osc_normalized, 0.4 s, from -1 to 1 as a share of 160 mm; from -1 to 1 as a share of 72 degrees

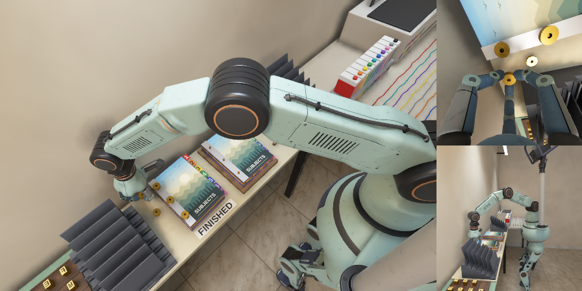R 499 413 66, 2 1 -100, -71 70 -1, 19, tips 0 -17 146, 15 9 146, -15 9 146. Base. Camera 59 434 803, 45 -35 -82, -68 -73 -6

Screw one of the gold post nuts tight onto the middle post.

[-0.122, -0.537, 0.176, -0.008, -0.005, 0.244, 0.94, 0.000, 0.000, 0.000, 0.000, 0.000, 0.000, 0.000, 0.000, 0.000, 0.000, 0.000, 0.000]
